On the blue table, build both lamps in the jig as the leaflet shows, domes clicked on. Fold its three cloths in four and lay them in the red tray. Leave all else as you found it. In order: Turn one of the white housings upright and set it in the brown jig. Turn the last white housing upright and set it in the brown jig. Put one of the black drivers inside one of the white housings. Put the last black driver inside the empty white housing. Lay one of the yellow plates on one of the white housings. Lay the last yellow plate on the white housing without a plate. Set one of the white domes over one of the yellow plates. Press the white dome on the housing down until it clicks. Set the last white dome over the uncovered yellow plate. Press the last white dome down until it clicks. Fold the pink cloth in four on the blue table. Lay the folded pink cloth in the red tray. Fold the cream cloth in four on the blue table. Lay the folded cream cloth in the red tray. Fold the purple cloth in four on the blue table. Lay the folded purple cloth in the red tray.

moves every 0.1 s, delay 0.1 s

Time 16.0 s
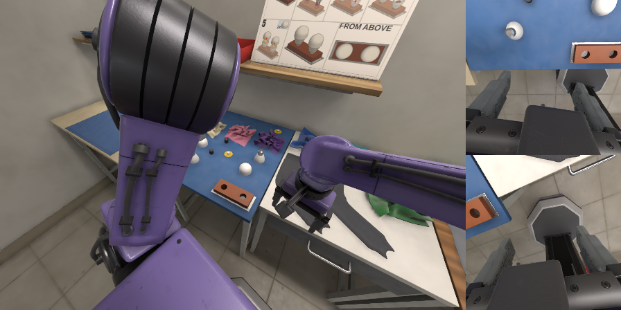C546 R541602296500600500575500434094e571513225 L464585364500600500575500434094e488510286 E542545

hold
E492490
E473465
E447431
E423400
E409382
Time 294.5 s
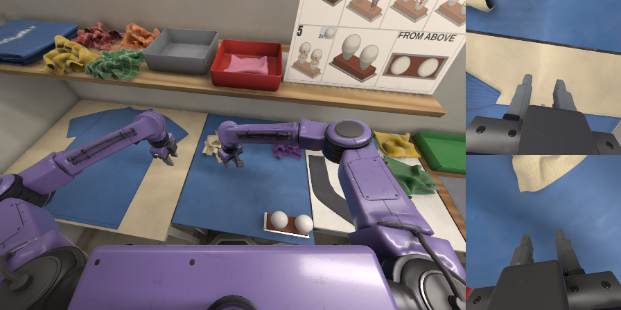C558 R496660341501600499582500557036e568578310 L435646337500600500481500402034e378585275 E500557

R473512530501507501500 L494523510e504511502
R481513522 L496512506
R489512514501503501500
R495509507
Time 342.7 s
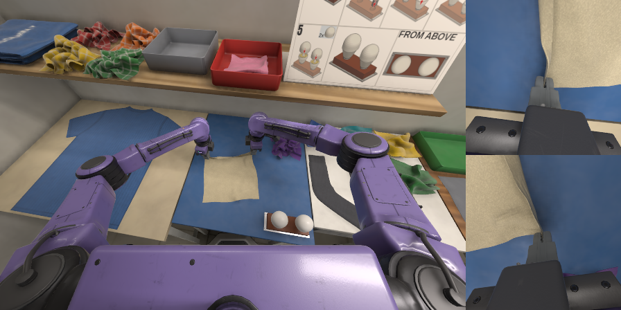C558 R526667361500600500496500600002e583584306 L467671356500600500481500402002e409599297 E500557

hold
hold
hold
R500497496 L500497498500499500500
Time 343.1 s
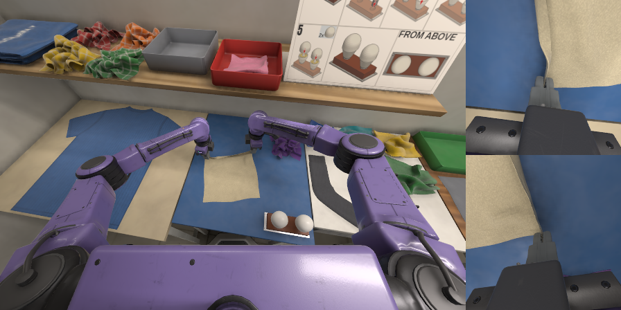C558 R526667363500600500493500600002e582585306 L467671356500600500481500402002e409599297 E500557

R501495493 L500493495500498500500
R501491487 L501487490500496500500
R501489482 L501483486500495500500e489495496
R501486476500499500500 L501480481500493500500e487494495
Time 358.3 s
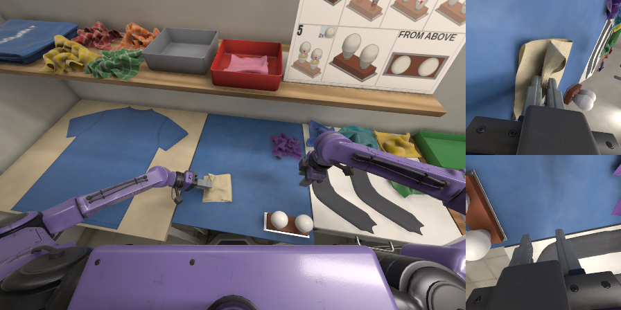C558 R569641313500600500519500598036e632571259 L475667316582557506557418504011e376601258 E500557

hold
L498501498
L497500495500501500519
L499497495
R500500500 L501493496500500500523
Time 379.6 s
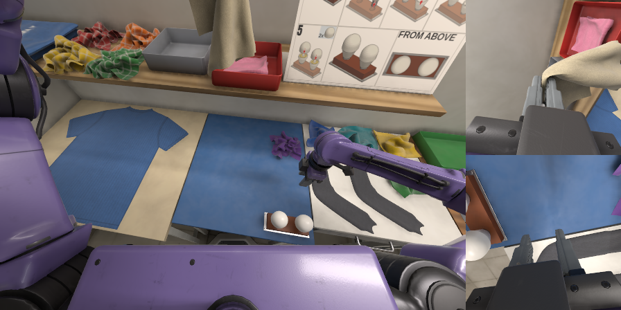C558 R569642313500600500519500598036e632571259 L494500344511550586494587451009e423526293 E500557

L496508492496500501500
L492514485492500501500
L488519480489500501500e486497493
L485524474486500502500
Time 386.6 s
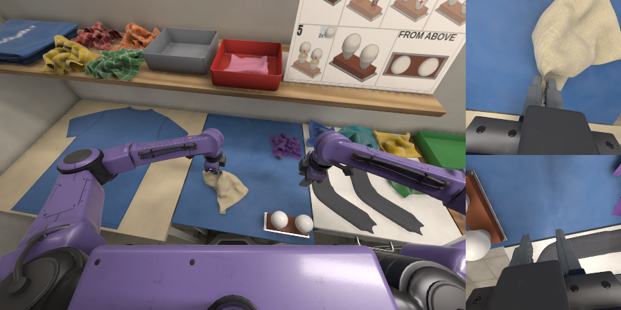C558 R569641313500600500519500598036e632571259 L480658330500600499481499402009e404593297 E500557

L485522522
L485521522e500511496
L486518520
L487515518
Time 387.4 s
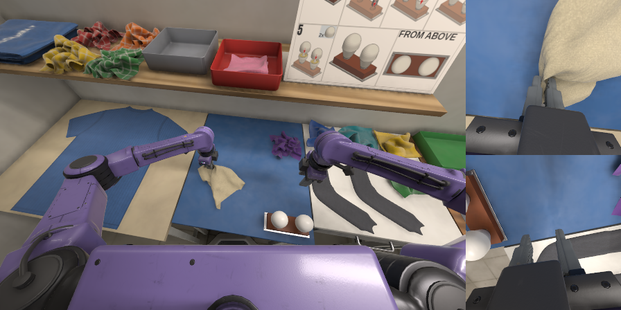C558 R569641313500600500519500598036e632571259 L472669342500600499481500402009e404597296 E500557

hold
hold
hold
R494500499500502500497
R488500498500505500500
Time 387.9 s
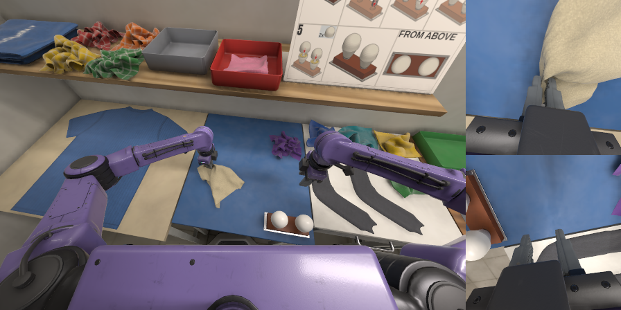C558 R569641313500600500519500598036e632571260 L471670343500600500481500402009e404597296 E500557

R479501497500509500500
R472501496500513500500
R464501495500516500500
R459501494500518500500e483497536
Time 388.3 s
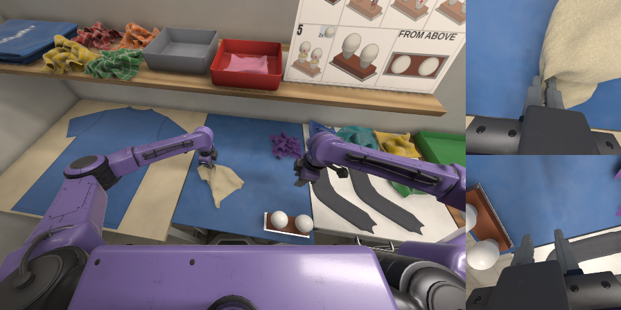C558 R561642312500600500531500595033e629569267 L471670343500600500481500402009e404597296 E500557

R456501493500519500500e479497539
R455501493500520500500e476497540
R455501493500520501500
R456502493500520501500
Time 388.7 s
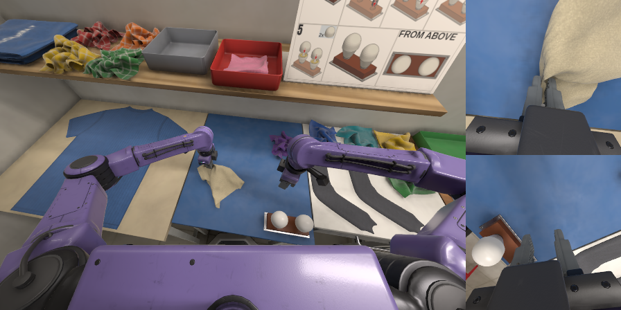C558 R546642309501600500552500586033e621568281 L471670343500600500481500402009e404597296 E500557

R457503492500520501500
R458503492500520500500e467495534
R461505491500520500500e467499530
R465507491500520500500
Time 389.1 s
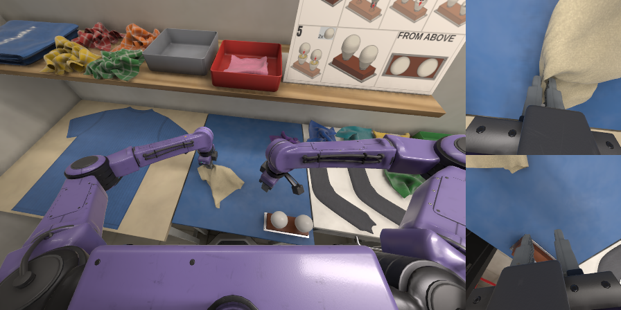C558 R531644306501600500571500570033e609567294 L471670343500600500481500402009e404597296 E500557

R468509490500520501500
R470510490501520501500
R470511489501520501500e471504518
R471511489500519500500
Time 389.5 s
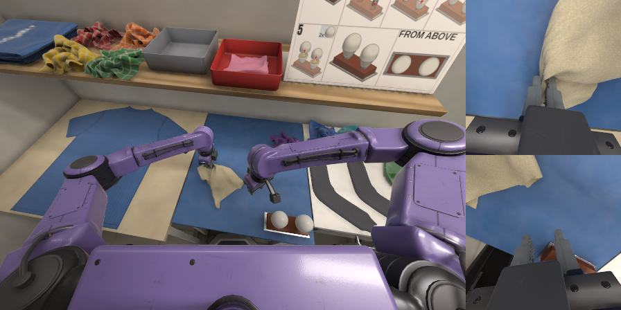C558 R521646303500600500584500554033e601566300 L471669343500600500481500402009e404597296 E500557

R470511489500519500500
R470510490500520500500
R470511490500520501500e467503513
R471511490500520501500e470505511
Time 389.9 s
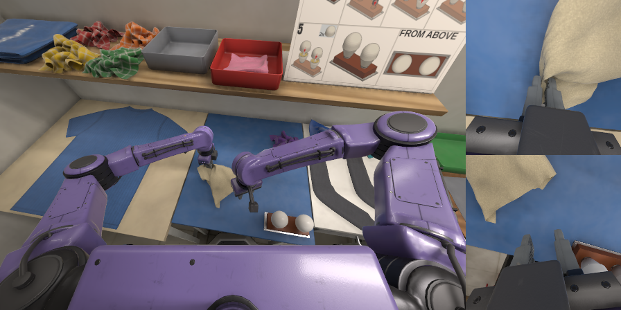C558 R510649300501600500595499532033e589566306 L471669343500600500481500402009e404596296 E500557

R472512491500520501500e468508509
R474513491500519500500e470507508
R477514494500518500500e474507506
R481513496500516500500e479508505
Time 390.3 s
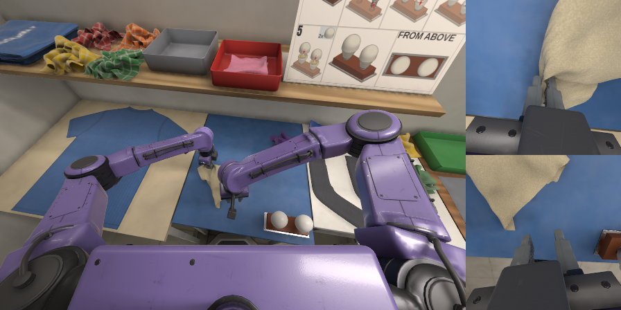C558 R499655296501600500600499505033e575570310 L471670343500600500481500402009e404597296 E500557

R486512497501513501500
R490508498501509501500
R495505499
hold
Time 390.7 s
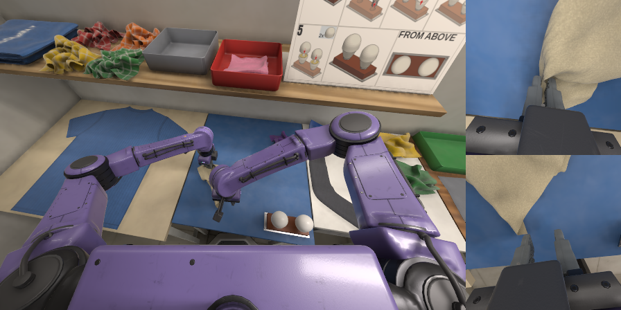C558 R495659295500600500600500491033e571571310 L471670343500600500481500402009e404597296 E500557

hold
hold
R491505499500498500500
R482510498500496500500
R474516496500495500500e474516501
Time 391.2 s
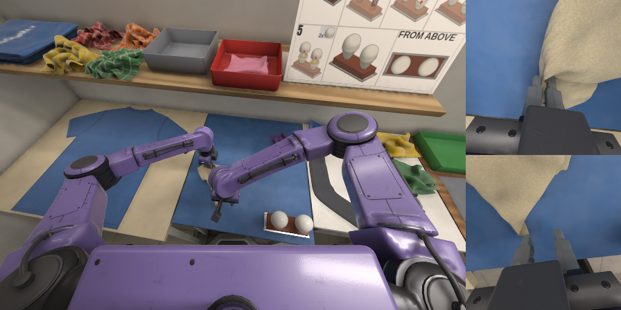C558 R493660295500600500600500491033e567573311 L471670343500600500481500402009e404597296 E500557

R473518496500495500500
R478520496500495500500
R486519498500496500500
R493517499
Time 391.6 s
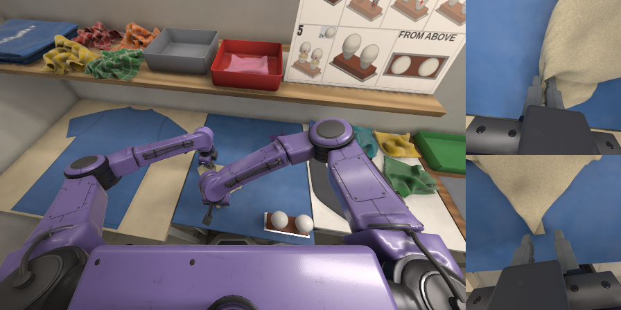C558 R485666294501600500600499496033e560577311 L472670343500600500481500402009e404597296 E500557

R498515500
R500512499
R500509500e501508499
R500506500
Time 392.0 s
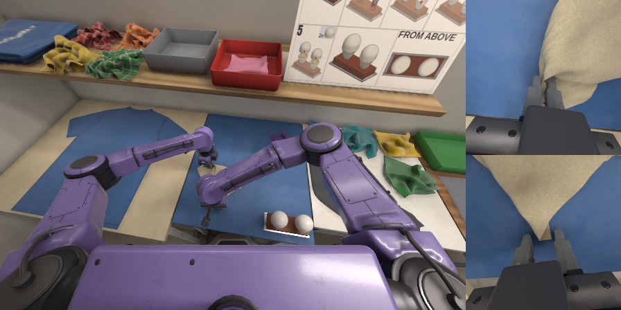C558 R483671293501600500600499498033e557581310 L471670343500600500481500402009e404597296 E500557

R500505500
hold
R500502500
hold
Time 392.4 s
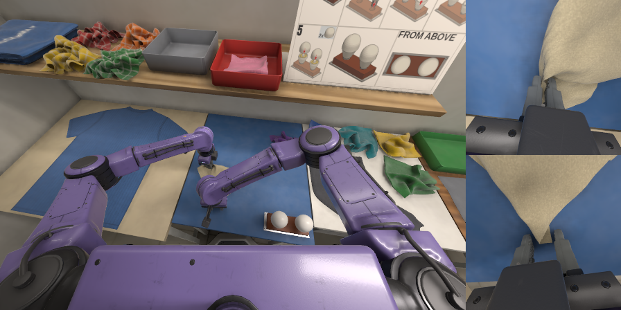C558 R483673294500600500600500498033e557582310 L471670343500600500481500402009e404597296 E500557

R500502500500500500495
hold
hold
hold
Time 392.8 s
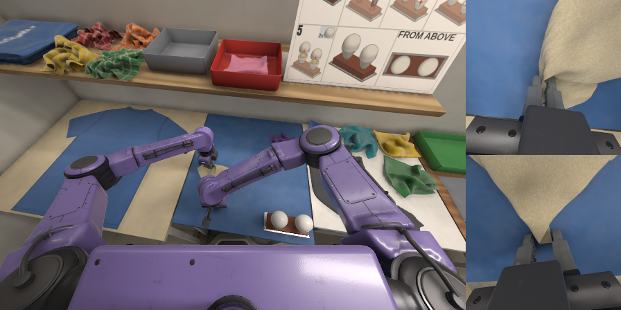C558 R483673294500600500600500498028e557582310 L471670343500600500481500402009e404597296 E500557

R500502500500500500496
hold
R500502500500500500496
hold
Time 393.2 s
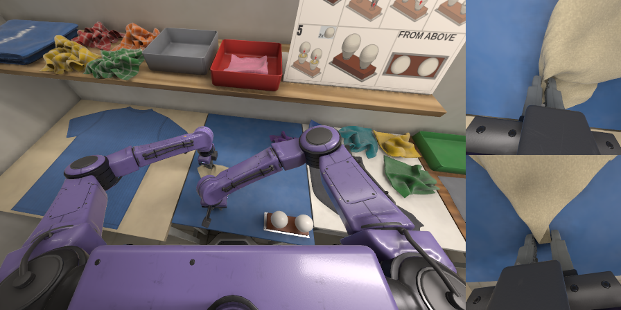C558 R483673294500600500600500498021e557582310 L471670343500600500481500402009e404597296 E500557

R500502500500500500496 L500500500
hold
hold
hold
R500502500500500500497
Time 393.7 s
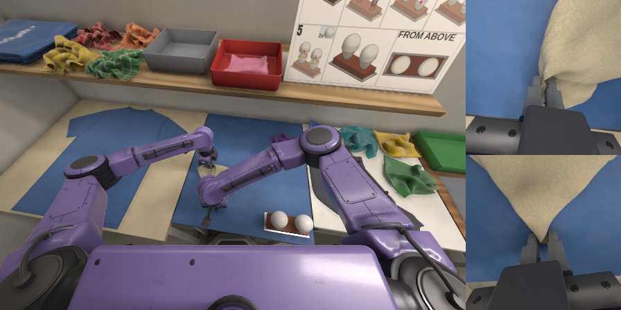C558 R483673294500600500600500498017e557582310 L471670343500600500481500402009e404597296 E500557

hold
R500502500500500500497
hold
hold
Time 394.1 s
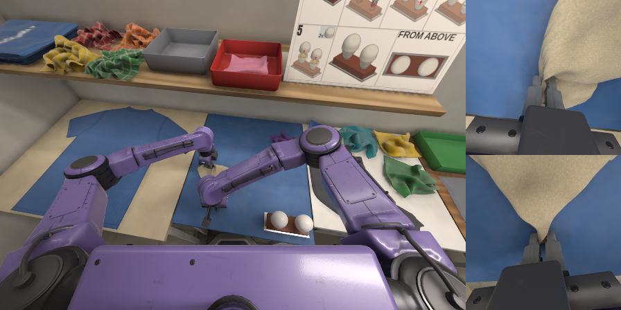C558 R483673294500600500600500498012e557582310 L471670343500600500481500402009e404597296 E500557

hold
R500502500500500500497
R500502500500500500507
R500502500500500500507
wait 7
R500498501500499500490
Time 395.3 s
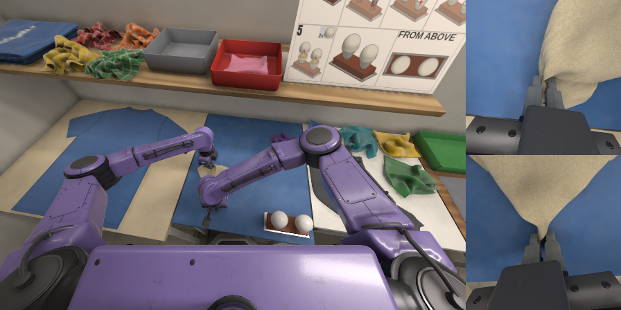C558 R483673294500600500600500498010e557582310 L471670343500600500481500402009e404597296 E500557

R501493502500497500500
R503488503500495500500
R505485503500492500500
R507487504500490500500e510494501
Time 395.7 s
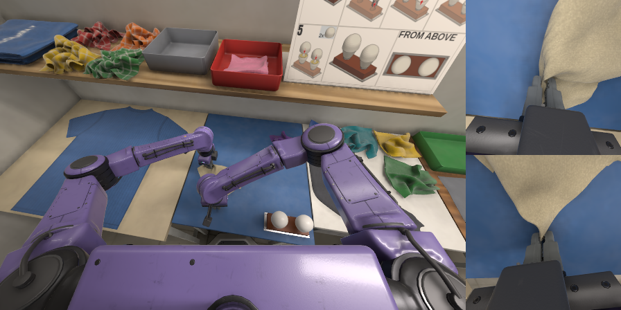C558 R484670294500600500600500502007e558581310 L472670343500600500481500402009e404597296 E500557

R508490504500487500500e512496501
R508492505500486500500e510499500
R508492505500486500500
R508492504500486499500
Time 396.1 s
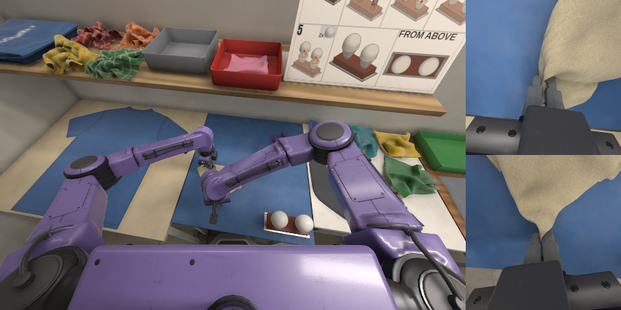C558 R486666296500600500598500519007e563579310 L471670343500600500481500402009e404597296 E500557

R509493504500486499500
R509494504500486500500
R509496504500486500500e512501499
R509498504500486500500 Le500503499
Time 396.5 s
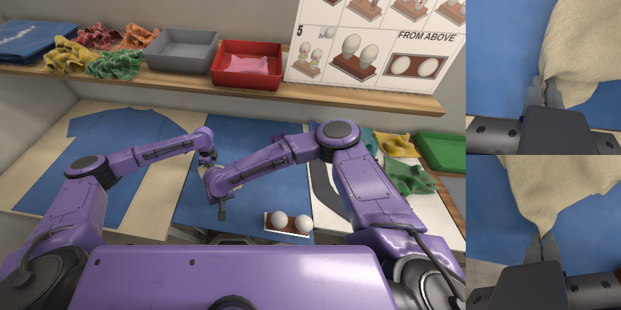C558 R490664297500600500593500536007e566577310 L472670343500600500481500402009e404597296 E500557

R510499504500486500500
R509499504500486500500
R509498504500486500500
R509499504500486500500
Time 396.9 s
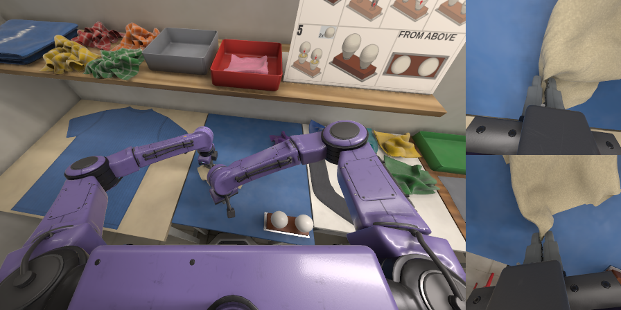C558 R492664299500600500587500550007e569578310 L471670343500600500481500402009e404597296 E500557

R510499504500486500500
R509499504500486500500
R509499504500486499500
R509499504500486499500e510503498
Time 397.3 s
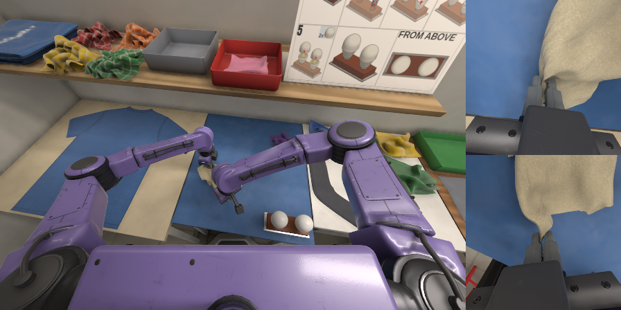C558 R496663300500600500577500564007e573577310 L471670343500600500481500402009e404597296 E500557

R509499504500486500500
R509499504500486500500
R510501504500486500500
R510502505500486500500
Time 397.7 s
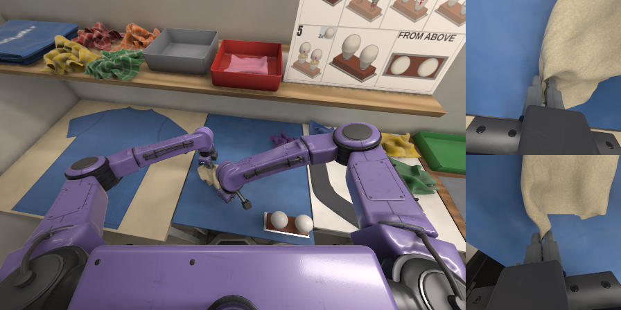C558 R499663302500600500563500578007e577578309 L471670343500600500481500402009e404598296 E500557

R510503506500486500500
R509502506500485500500
R510503506500486500500e510504497
R509503505500486500500e510504497
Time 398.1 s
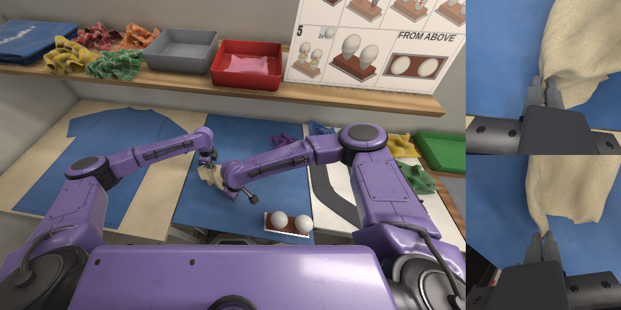C558 R502664304500600500550500586007e580578308 L472670343500600500481500402009e404598296 E500557

R510503505500486500500e512506496
R509502506500486500500
R510503506500486500500
R509503505500487500500
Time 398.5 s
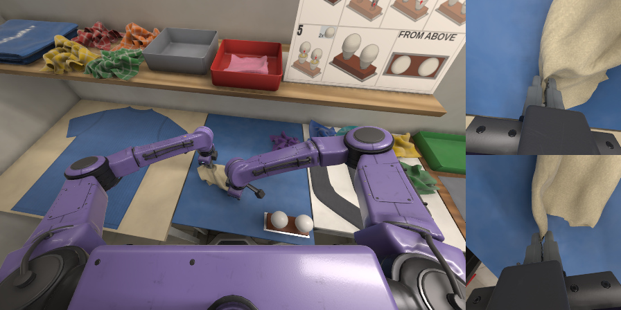C558 R506665306500600500533500595007e585580307 L471670343500600500481500402009e404597296 E500557

R508503504500488500500
R506502503500491500500
R504501503500494500500
hold
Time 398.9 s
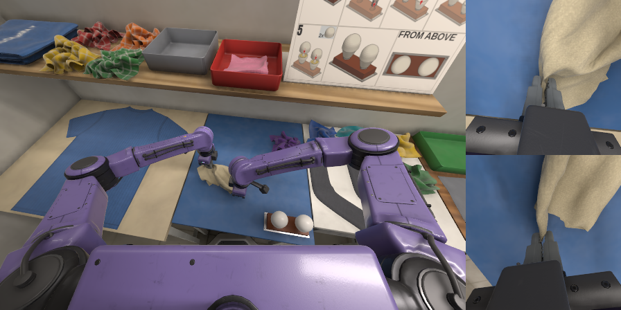C558 R508666307500600500521500598007e587580306 L471670343500600500481500402009e404597296 E500557

R501500501500498500500
hold
hold
hold
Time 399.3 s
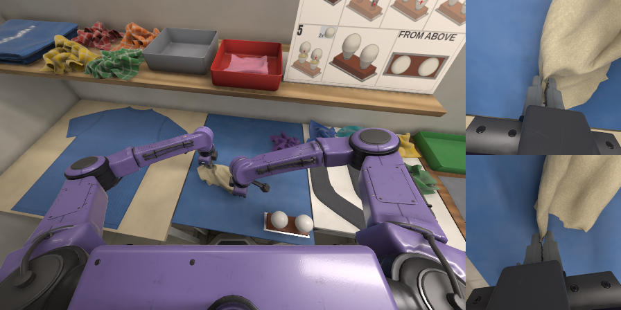C558 R509666308500600500519500598007e587580306 L471670343500600500481500402009e404597296 E500557

L500495498
L500490497
L500483494
L500477492
L500472488
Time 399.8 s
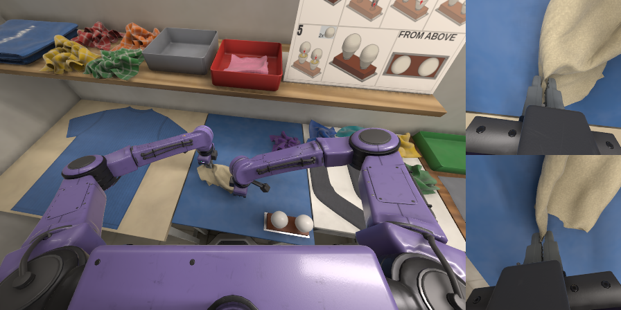C558 R509666308500600500519500598007e587580306 L472666342500600500481500402009e402595296 E500557

L499469485e488487497
L499468481e487487496
L499468479e488487496
L499469477e488485496
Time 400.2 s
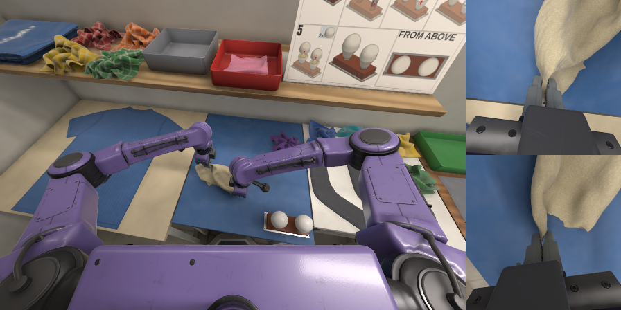C558 R509666308500600500519500598007e587580306 L471655336500600500481500402009e398590295 E500557

L499471475
L498473473
L498475471
L497477470
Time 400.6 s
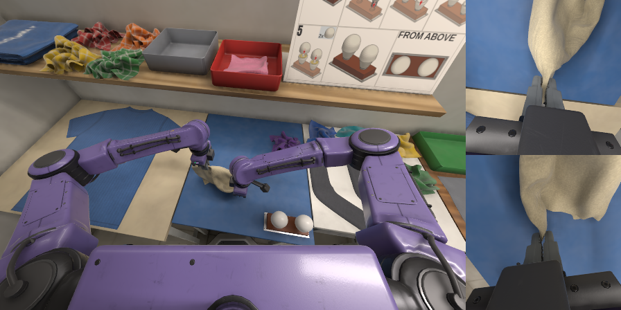C558 R509666308500600500519500598007e587580306 L471646329500600500481501402009e395586293 E500557

L497479469e487489492
L497482471e488492492
L497485473e491494493
L498488479
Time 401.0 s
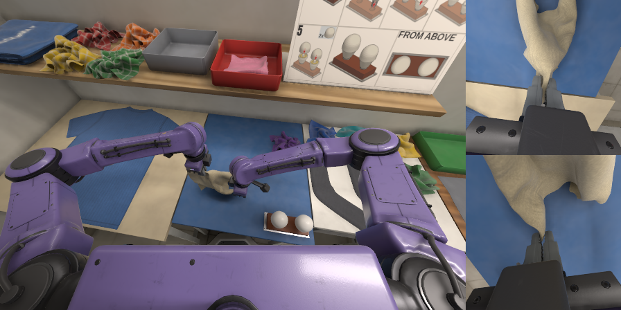C558 R509666308500600500519500598007e587580306 L470638318500600500481500402009e390581291 E500557

L498492484
L499496491
hold
hold
